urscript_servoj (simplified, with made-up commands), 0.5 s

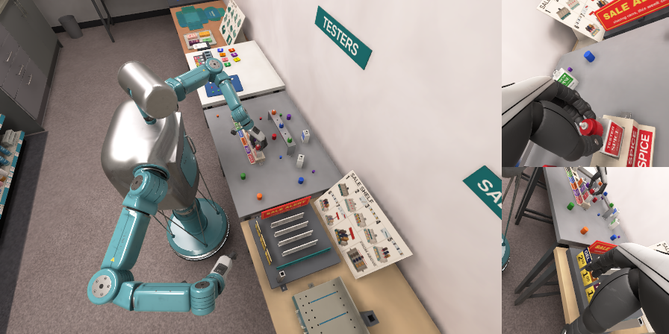R joints 124 116 -114 107 113 -80 -67, 280 -484 188, 0 0 -100, 51 86 0, 96, tips 15 -12 123, 21 106 124, 4 106 125. L joints 93 50 -112 116 44 -46 60, 473 165 100, -1 1 -100, -89 46 1, 19, tips 16 -31 124, 24 -66 125, 6 -64 125. Torso joints 343. Base. Camera 380 -660 1114, 3 56 -83, 100 -9 -2
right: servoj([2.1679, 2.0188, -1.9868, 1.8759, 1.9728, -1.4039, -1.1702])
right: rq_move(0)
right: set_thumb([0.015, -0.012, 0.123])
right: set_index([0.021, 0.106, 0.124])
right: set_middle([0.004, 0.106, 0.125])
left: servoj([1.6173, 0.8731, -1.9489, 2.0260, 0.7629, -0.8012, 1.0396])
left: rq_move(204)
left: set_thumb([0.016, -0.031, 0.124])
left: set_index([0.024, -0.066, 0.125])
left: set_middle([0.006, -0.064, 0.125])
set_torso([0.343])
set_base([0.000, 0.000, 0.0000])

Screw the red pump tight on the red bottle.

right: servoj([2.1674, 2.0185, -1.9878, 1.8769, 1.9719, -1.4025, -1.1695])
left: servoj([1.7644, 0.8350, -2.1268, 1.8062, 1.6685, -0.4570, -0.2328])
left: rq_move(243)
left: set_thumb([0.017, -0.046, 0.119])
left: set_index([0.023, -0.058, 0.124])
left: set_middle([0.005, -0.056, 0.122])
